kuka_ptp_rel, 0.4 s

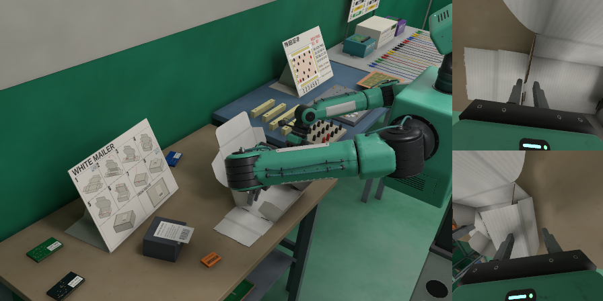R joints 54 43 -78 98 78 -63 48, 544 -141 92, -1 39 -92, 3 -92 -39, 61. L joints 72 31 -106 99 62 -66 78, 542 118 63, 12 -1 -99, 1 -100 1, 24. Torso joints 771. Base. Camera -146 1413 1152, 46 -72 -52, -81 -58 9

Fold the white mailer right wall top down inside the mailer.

R: PTP_REL {A1 0.09, A2 0.02, A3 0.03, A4 0.08, A5 0.05, A6 -0.11, A7 0.07}
R: GRIP(60.2)
L: PTP_REL {A1 4.39, A2 1.43, A3 0.35, A4 4.02, A5 7.11, A6 -2.76, A7 -13.18}
L: GRIP(61.7)
SET_torso({t1 -1.2})
